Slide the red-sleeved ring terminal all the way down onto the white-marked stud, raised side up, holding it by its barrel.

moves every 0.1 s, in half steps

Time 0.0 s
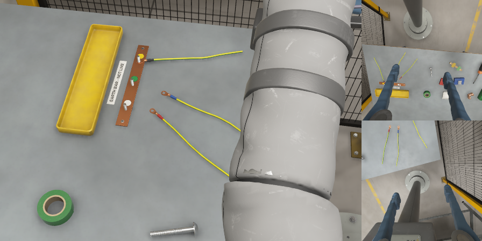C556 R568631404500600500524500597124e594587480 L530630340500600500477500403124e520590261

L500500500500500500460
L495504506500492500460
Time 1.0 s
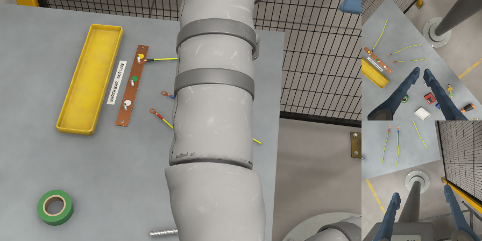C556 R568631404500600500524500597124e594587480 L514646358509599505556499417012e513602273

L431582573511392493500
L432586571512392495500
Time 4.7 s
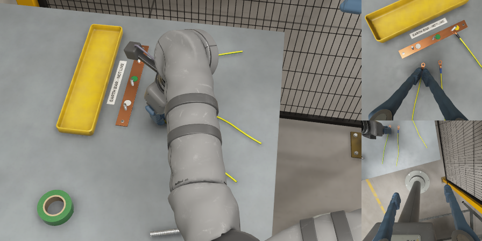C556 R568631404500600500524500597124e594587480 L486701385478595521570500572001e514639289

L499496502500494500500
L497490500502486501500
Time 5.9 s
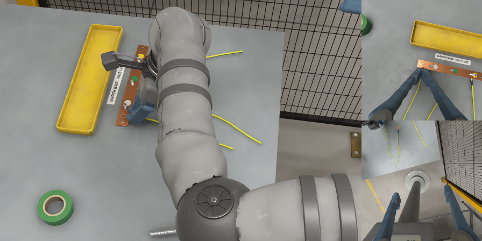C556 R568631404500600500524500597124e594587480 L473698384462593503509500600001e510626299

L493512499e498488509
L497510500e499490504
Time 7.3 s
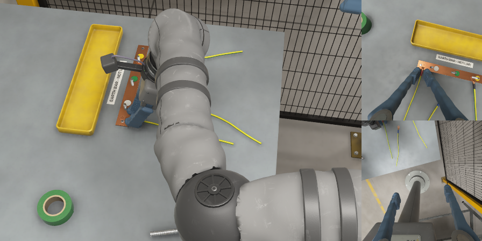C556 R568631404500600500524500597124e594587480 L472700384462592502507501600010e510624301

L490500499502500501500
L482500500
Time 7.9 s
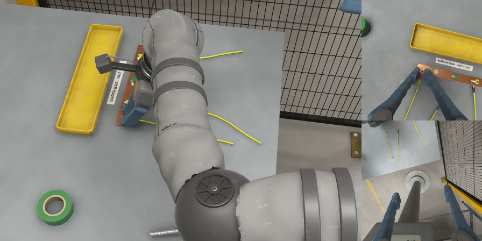C556 R568631404500600500524500597124e594587480 L470700384461592503507500600010e510624301

L500502500
hold
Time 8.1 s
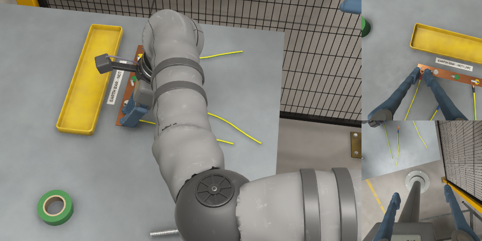C556 R568631404500600500524500597124e594587480 L470700384461592503507500600010e510624301

hold
L500504500500500500497
L500506500
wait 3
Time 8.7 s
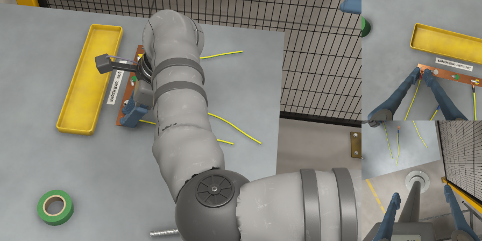C556 R568631404500600500524500597124e594587480 L470700384461592503507500600010e510624301

hold
L500500500
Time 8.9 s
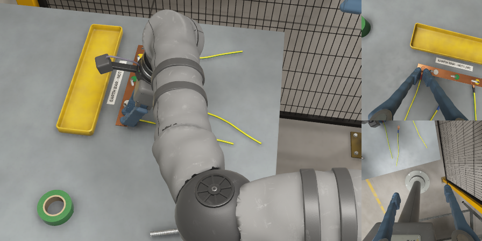C556 R568631404500600500524500597124e594587480 L470700384461592503507500600005e510624301

L500492500
hold
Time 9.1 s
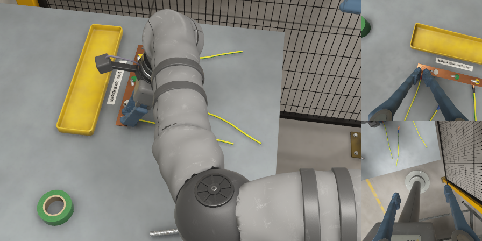C556 R568631404500600500524500597124e594587480 L470700384461592503507500600005e510624301

L500492500
hold
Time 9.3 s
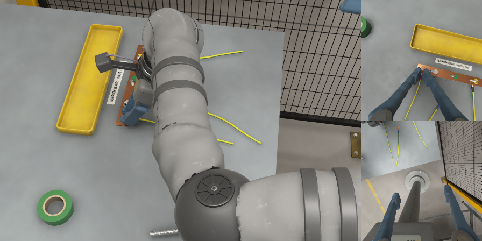C556 R568631404500600500524500597124e594587480 L470699384461592503507500600005e510624301

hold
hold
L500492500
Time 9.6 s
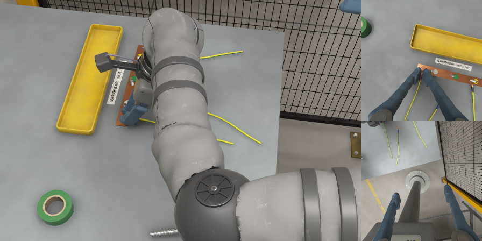C556 R568631404500600500524500597124e594587480 L470699384461592503507500600005e510624301

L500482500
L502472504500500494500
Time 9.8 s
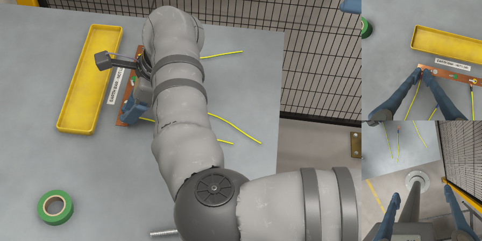C556 R568631404500600500524500597124e594587480 L470698384461592503507500600005e510623301

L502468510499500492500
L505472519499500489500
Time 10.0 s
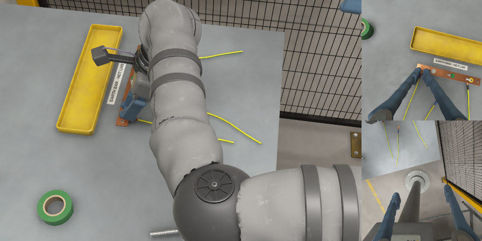C556 R568631404500600500524500597124e594587480 L470695385464593503507500600005e510621302

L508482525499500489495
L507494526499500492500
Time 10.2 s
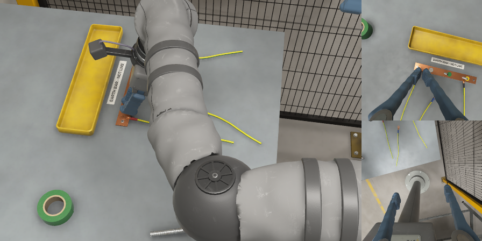C556 R568631404500600500524500597124e594587480 L471693387467594502507500600004e510620304

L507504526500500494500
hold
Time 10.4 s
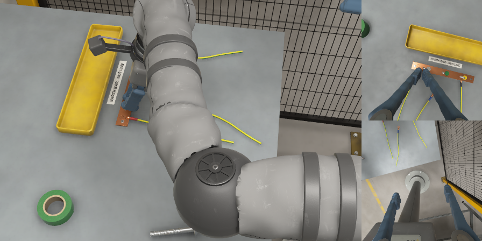C556 R568631404500600500524500597124e594587480 L471694389468595502507500600000e510620306

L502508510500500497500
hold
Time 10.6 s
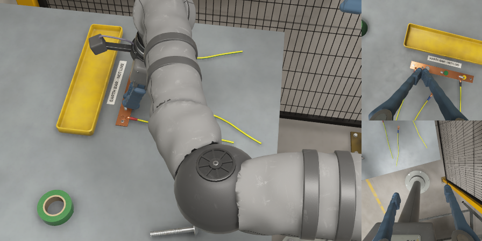C556 R568631404500600500524500597124e594587480 L471694389469595502507500600000e510621307

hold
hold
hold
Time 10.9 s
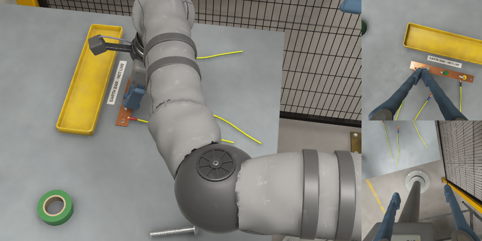C556 R568631404500600500524500597124e594587480 L471694390469595502507500600000e510621308

L499500489500508506510
L500500479501514508509
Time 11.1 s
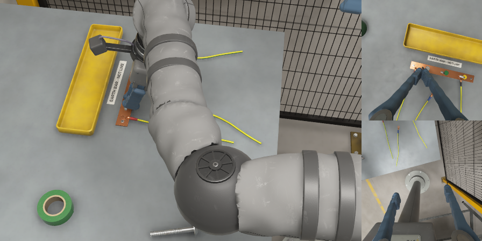C556 R568631404500600500524500597124e594587480 L471695389468595503509500600000e510621307

L497502469503520513500
L496508471503522513500
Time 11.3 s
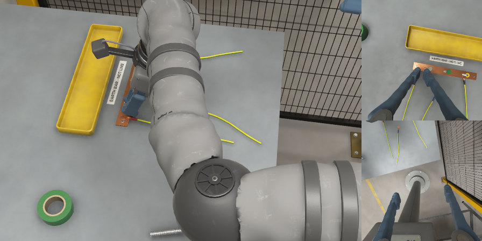C556 R568631404500600500524500597124e594587480 L471695386465593505515500599010e510621303

L495516478502518510500
L496522489502512507500
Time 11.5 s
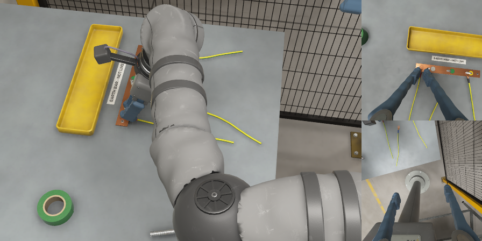C556 R568631404500600500524500597124e594587480 L471696384463592508520500598008e510622299

L497524497
L494522500
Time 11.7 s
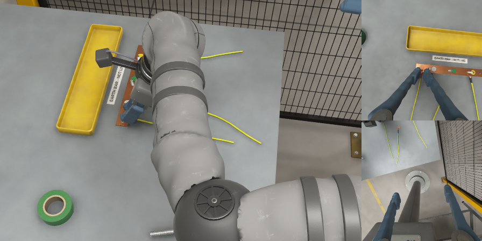C556 R568631404500600500524500597124e594587480 L470698384462592509522500598008e510623298

L496518502
L497514500
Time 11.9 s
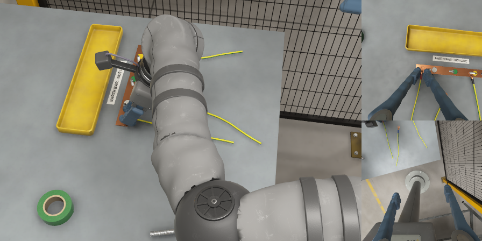C556 R568631404500600500524500597124e594587480 L470699384462592509522500598008e510624298

hold
hold
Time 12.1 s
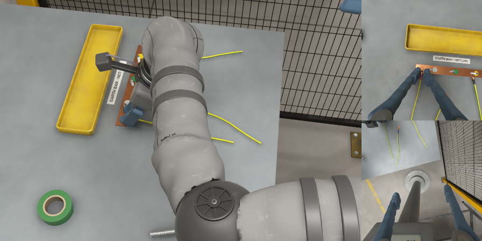C556 R568631404500600500524500597124e594587480 L470700384462592509522500598008e510624298

hold
L500504500500500500503
L500506500500500500503
L500506500500500500503
L500506500500500500497
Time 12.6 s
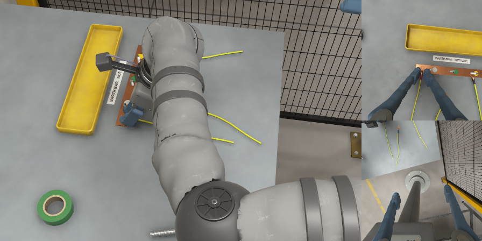C556 R568631404500600500524500597124e594587480 L470700384462592509522500598008e510625298

hold
L498506499498500499497
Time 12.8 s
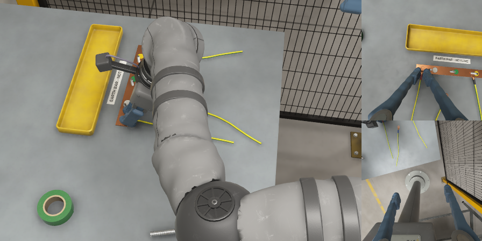C556 R568631404500600500524500597124e594587480 L470700384462592509522500598005e510625298

L500498503
L500492503
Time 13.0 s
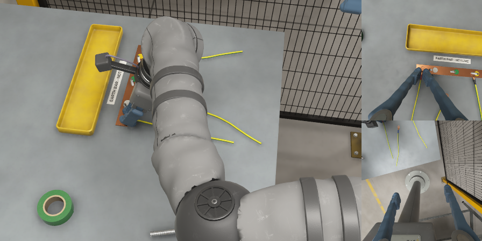C556 R568631404500600500524500597124e594587480 L470700384462592508522500598004e510624298

hold
L500492500
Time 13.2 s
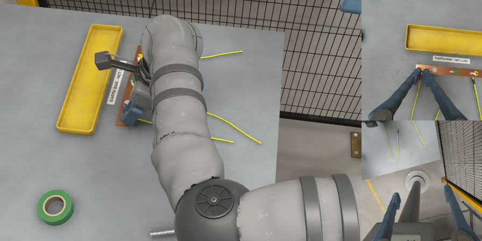C556 R568631404500600500524500597124e594587480 L470699384462592509522500598005e510624298

hold
hold
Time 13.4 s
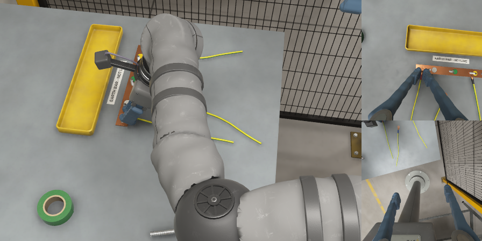C556 R568631404500600500524500597124e594587480 L470699384462592509522500598005e510624298

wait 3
L500492500
L500482500
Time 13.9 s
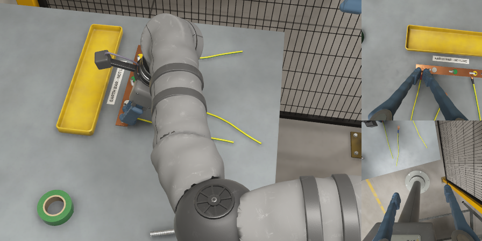C556 R568631404500600500524500597124e594587480 L470699384462592509522500598005e510624298

L502472504498500496500
L504468508499500492500
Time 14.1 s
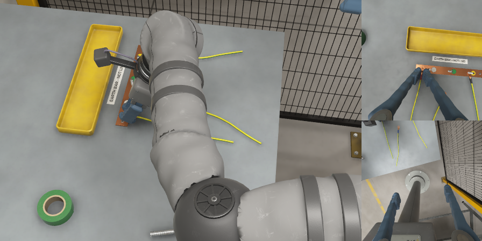C556 R568631404500600500524500597124e594587480 L470697384462592508522500598005e510622298

L504472517498500490500
L506480521496500489500
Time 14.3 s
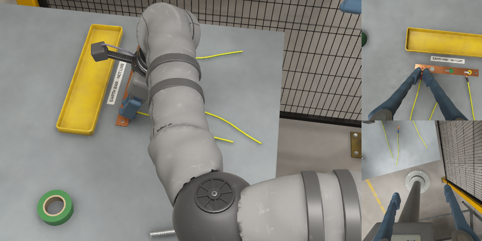C556 R568631404500600500524500597124e594587480 L470694385465593508522500598005e510621299

L506494524498500490500
L506504524
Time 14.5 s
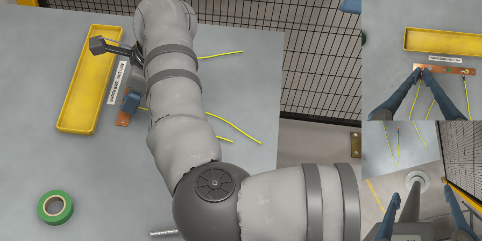C556 R568631404500600500524500597124e594587480 L471693388468594507522500598005e510620302

L503508515
L502508507
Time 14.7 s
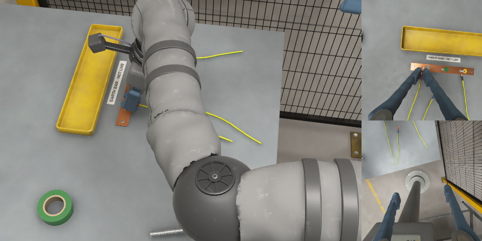C556 R568631404500600500524500597124e594587480 L471694389469595507522500598005e510620304

hold
hold
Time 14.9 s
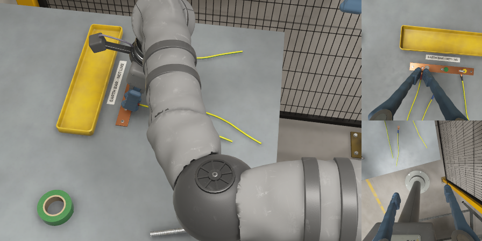C556 R568631404500600500524500597124e594587480 L471694389469595507522500598005e510621304

hold
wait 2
L500502500
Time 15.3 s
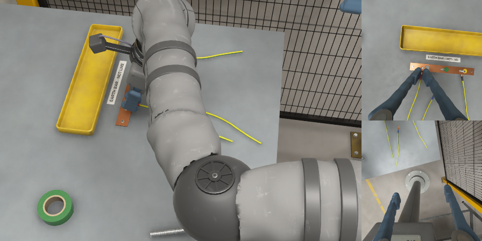C556 R568631404500600500524500597124e594587480 L471694389469595507522500598005e510621304

L500504500498500499500
hold
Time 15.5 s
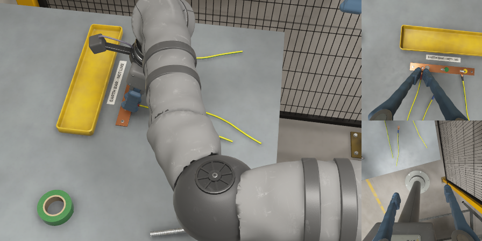C556 R568631404500600500524500597124e594587480 L471695389469595507522500598005e510621304

L500504500
L500504500
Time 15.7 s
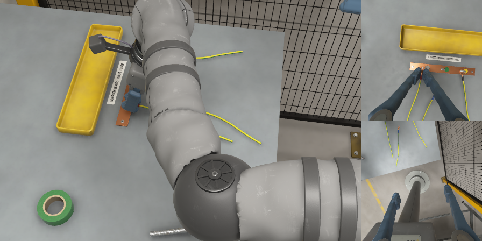C556 R568631404500600500524500597124e594587480 L471695389470595506522500598005e510621304

L500504500
L500504500
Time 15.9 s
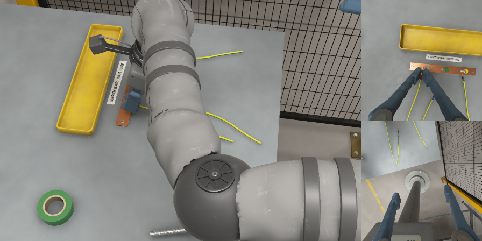C556 R568631404500600500524500597124e594587480 L471695389470595506522500598005e510621304

hold
hold
hold
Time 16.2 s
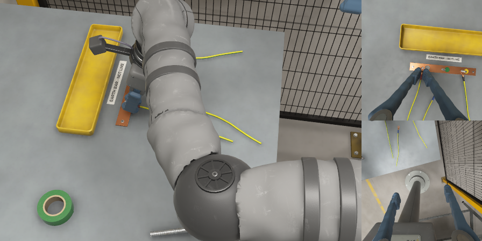C556 R568631404500600500524500597124e594587480 L471696389470595506522500598005e510621304

hold
L500504500
L500508500500500497500
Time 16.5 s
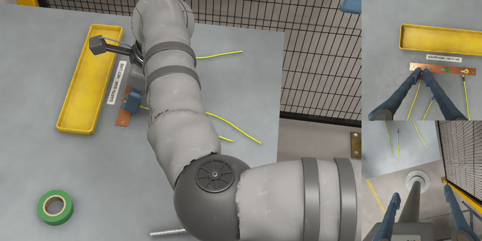C556 R568631404500600500524500597124e594587480 L471696389470595506522500598005e510621304

L500512500
L500516500500500494500
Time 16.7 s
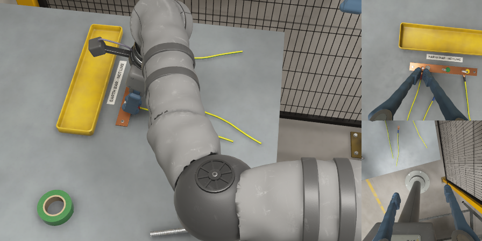C556 R568631404500600500524500597124e594587480 L471697389471595506522500598005e510622305

L500516500
L500518500
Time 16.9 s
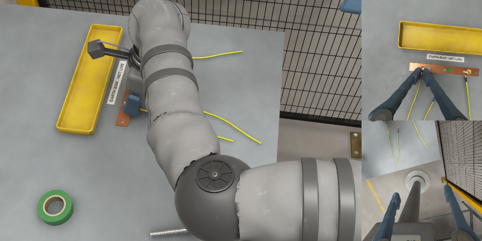C556 R568631404500600500524500597124e594587480 L471698389472596506522500598005e510623305

L500514500
L500512500
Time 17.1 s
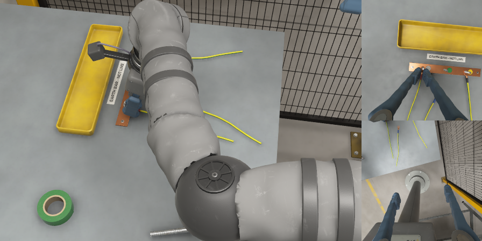C556 R568631404500600500524500597124e594587480 L471700389472596506522500598005e510623305

hold
hold
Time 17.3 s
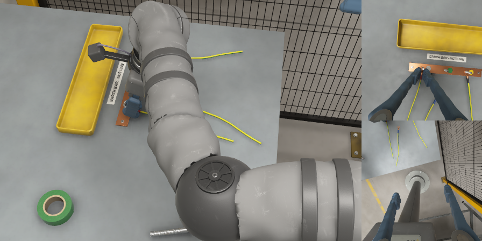C556 R568631404500600500524500597124e594587480 L471700389472596506522500598005e510624305

hold
L500500500498500499510
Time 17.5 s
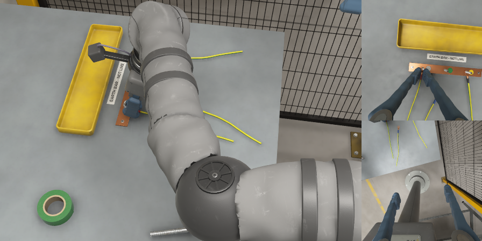C556 R568631404500600500524500597124e594587480 L471700389472596506522500598005e510624305

hold
hold
